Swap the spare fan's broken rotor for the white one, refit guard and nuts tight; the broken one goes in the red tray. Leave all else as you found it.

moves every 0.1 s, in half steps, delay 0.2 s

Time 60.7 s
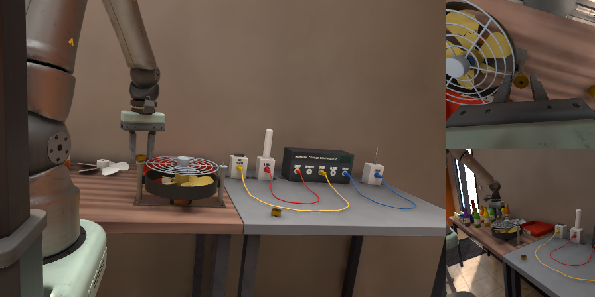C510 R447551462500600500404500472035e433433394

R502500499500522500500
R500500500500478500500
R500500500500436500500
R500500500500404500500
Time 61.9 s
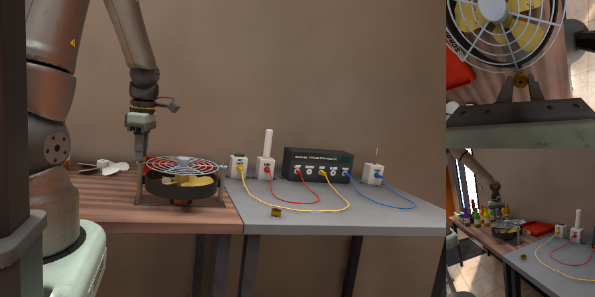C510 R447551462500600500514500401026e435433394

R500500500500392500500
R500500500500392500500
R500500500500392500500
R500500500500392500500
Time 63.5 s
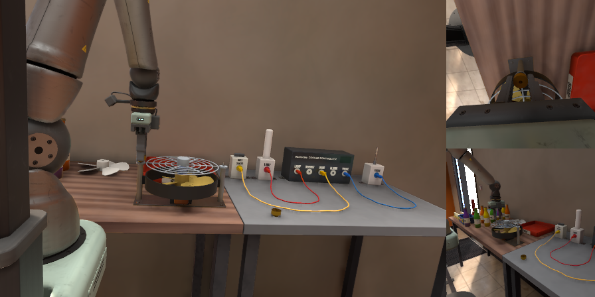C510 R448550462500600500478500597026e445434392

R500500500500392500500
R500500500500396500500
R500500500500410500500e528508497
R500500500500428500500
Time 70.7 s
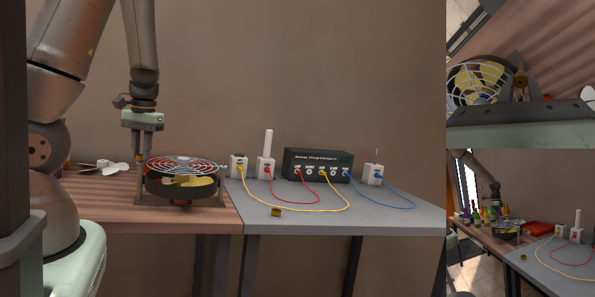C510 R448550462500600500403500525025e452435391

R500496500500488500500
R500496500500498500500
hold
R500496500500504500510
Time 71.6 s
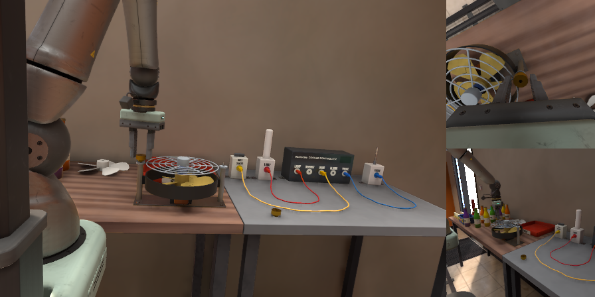C510 R448549462500600500404500528035e451435390

R500500500500608500500
R500500500500608500500
R500500500500606500500
R500500500500608500500
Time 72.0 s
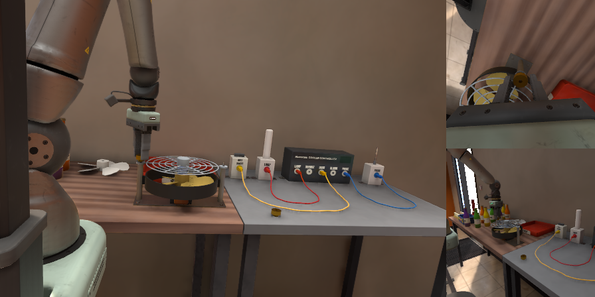C510 R447550462500600500445500583035e447434391

R500502500500608500500
R500500500500608500500
R500500497500608500500
R500500500498606501500
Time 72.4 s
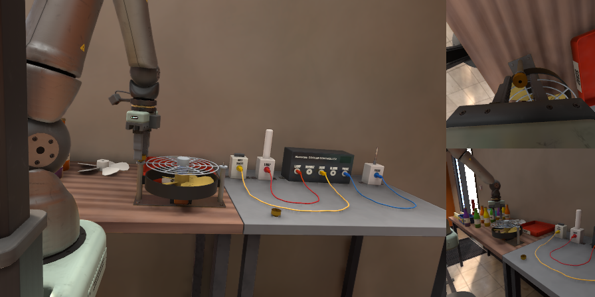C510 R447550462500600500535500594035e443434392

R500500500498606501500
R500500500499608498500
R500500500499608498500e496500501
R500502500500608500500
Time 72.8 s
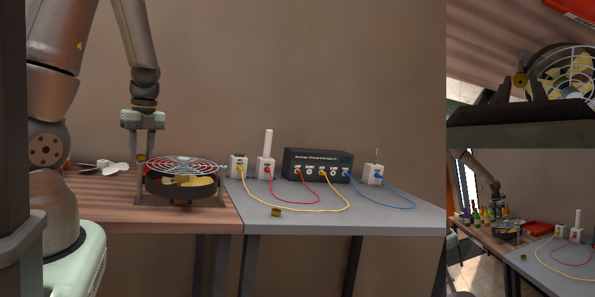C510 R448550462500600500593500538035e440433392

R502502499500608500500
R498500501500608500500
R500500500500608500500
R500500500500608500500
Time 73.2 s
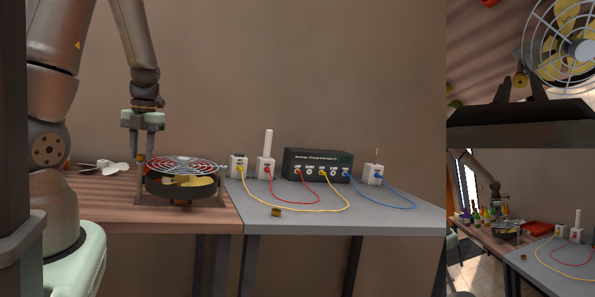C510 R448550462500600500590500457035e438434393

R500500500500608500500
R500500500500606500500
R500500500500606500500
R500500500500608500500
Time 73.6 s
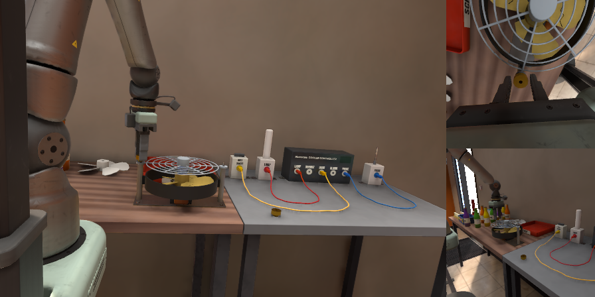C510 R448550462500600500528500404035e436433393

R500500500500608500500
R500500500500606500500
R500502500499608498500
R500502500499608498500
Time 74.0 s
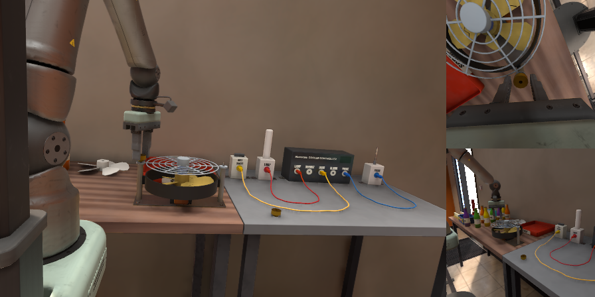C510 R448550462500600500448500414035e434433393

R500500500500606500500e498500501
R500500500500592500500
R500500500500570500465
R500500500500524500500
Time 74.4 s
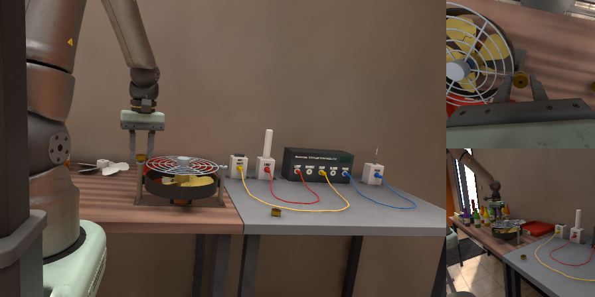C510 R447550462500600500405500470035e433433394

R500500500500476500500
R500500500500434500500
R500500500500406500500
R500498500500394500500
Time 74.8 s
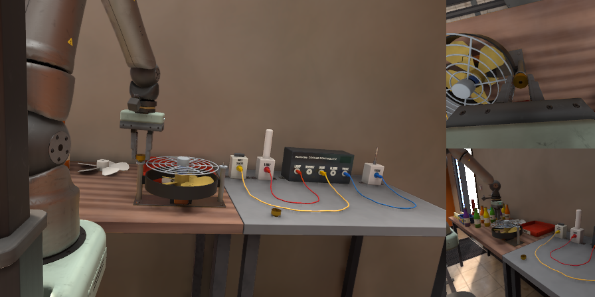C510 R448550462500600500400500490026e433433394

R500498500500392500500
R500498500501392502500
R500498500501392502500
R500498500500394500500
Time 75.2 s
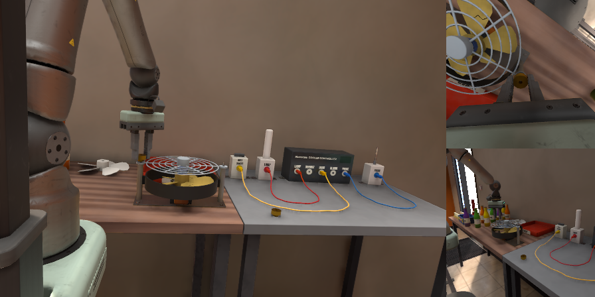C510 R447550462500600500444500417026e435433394

R500498500500394500500
R500498500500392500500
R500498500500392500500e515500496
R500498500500392500500
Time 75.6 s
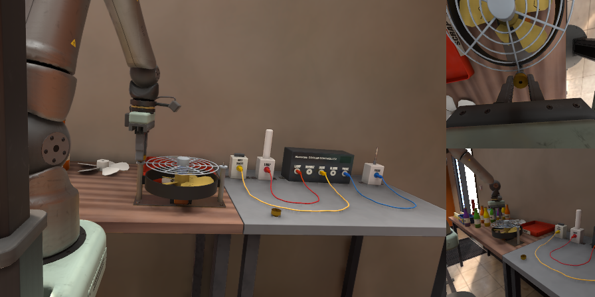C510 R447550462500600500524500403026e436433393

R500498500500392500500
R500498500500392500500
R500496500500392500500
R500496500500392500500
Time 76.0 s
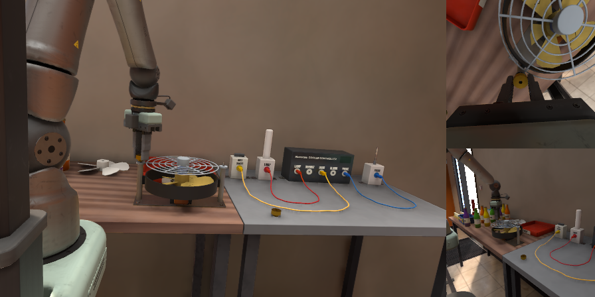C510 R447550462500600500588500452026e439433393

R500496500500392500500
R500496500500392500500
R500496500500392500500
R500496500500394500500
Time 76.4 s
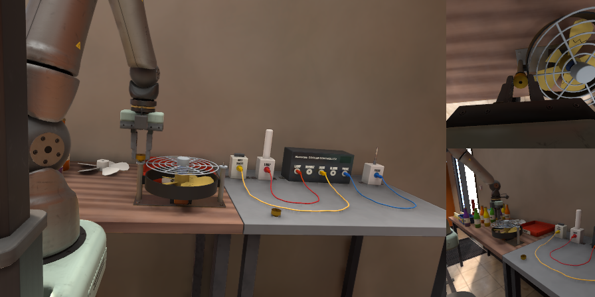C510 R448550462500600500597500523026e440434392

R500496500500392500500e516502495
R500496500500392500500
R500496500500394500500
R500496500500392500500
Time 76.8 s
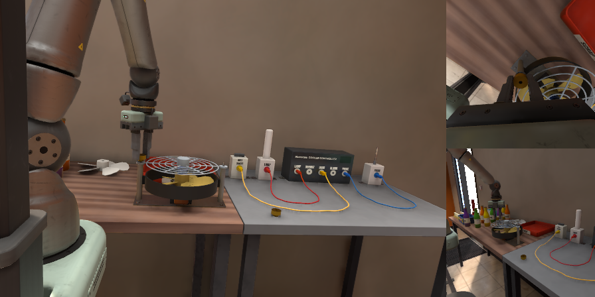C510 R447550462500600500539500592025e444434392

R500496500500392500500
R500496500500392500500
R500496500500392500500
R500494500500394500500e525504494
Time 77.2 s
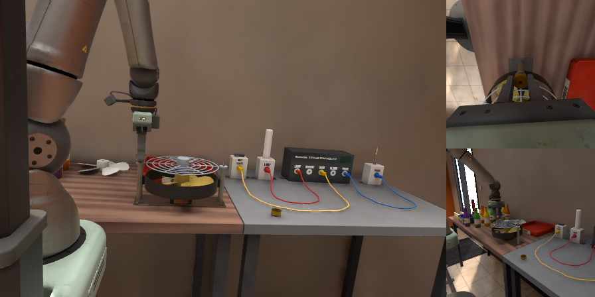C510 R447550462500600500458500591025e447434391

R500494500498396501500
R500496500498408501500
R500502500500428500500
R500500500500460500500e518504497
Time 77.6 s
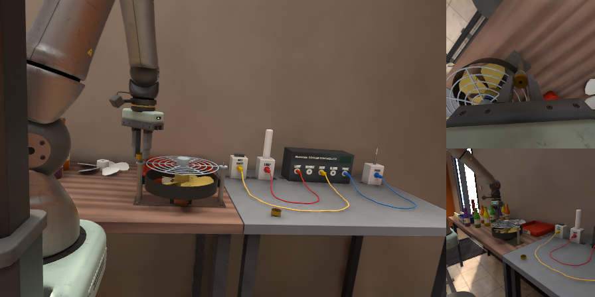C510 R448549462500600499405500532025e452435390

R500500500
R500500500500498500500
hold
hold
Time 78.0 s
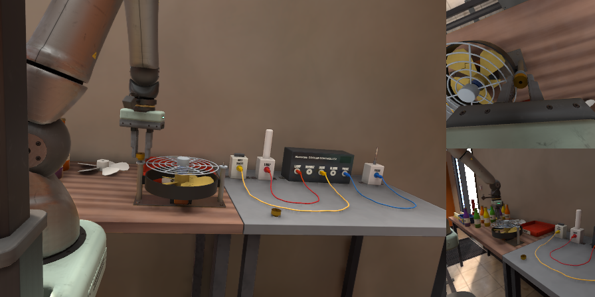C510 R448549462500600499400500507025e455436390

R500488500e503498490
R504476499500506500500e504498482
R528474497500528500500e497494480
R554480495500554500500
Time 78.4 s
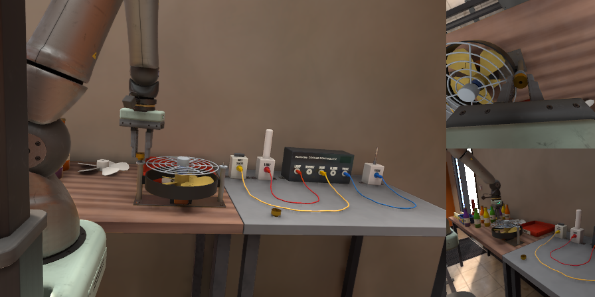C510 R447548462500600500400500507025e455436389

R580488490500572500500
R600494487500584500500
R609496486500588500500
R611498485500588500500
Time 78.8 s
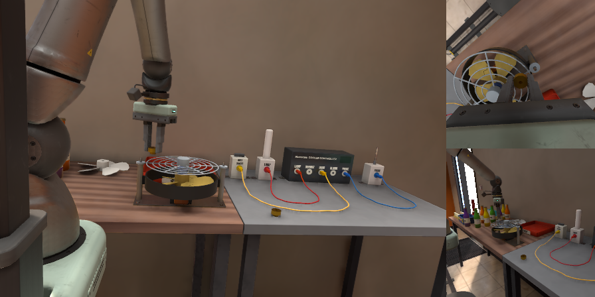C510 R461544460500600500413500550025e455435385

R612500486499586498500
R612500486499586498500
R610500487499586498500
R610500487500586497500
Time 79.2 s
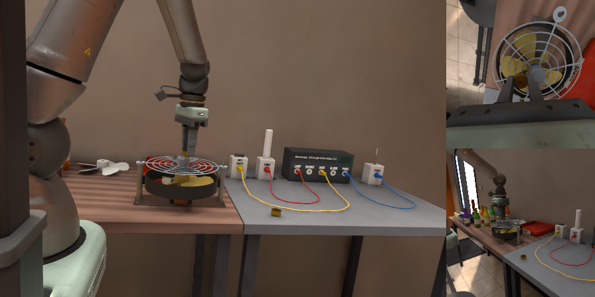C510 R487544457499600499465500594025e461437386

R610502487500588497500
R606506485500590500500
R598522487500594500500
R583542491499598498500
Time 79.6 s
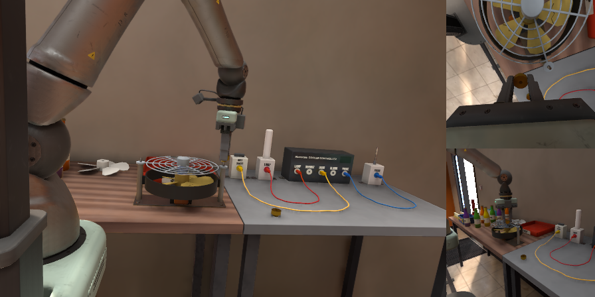C510 R511544454500600500532500595025e469442389

R561566495499600498500
R539586496500596497500
R520598497500576497500
R507598500500550500500
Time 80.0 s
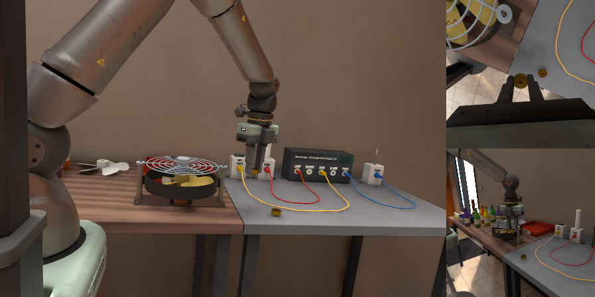C510 R527553452499600499584501555025e476447395

R500578500500524500500
R499556498
R499536498
R500522500
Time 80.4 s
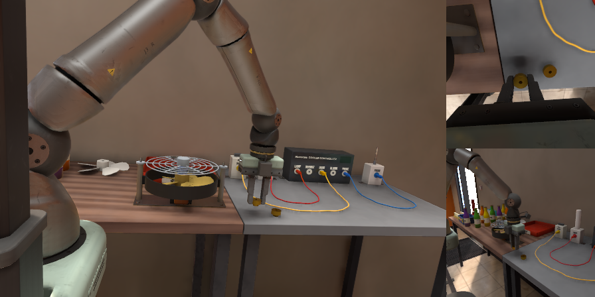C510 R530573452500600499599500516025e482455403

R500512500
R500508500
hold
hold
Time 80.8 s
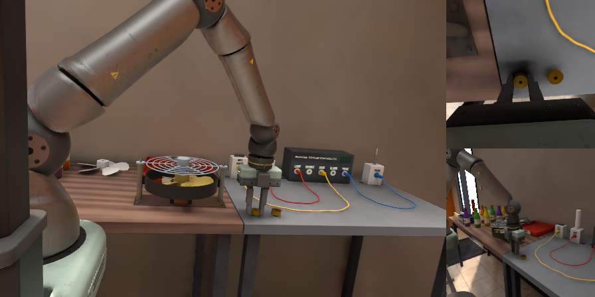C510 R530579451500600500599500516025e484458405

R500504500500500500517
hold
hold
hold
R498488501
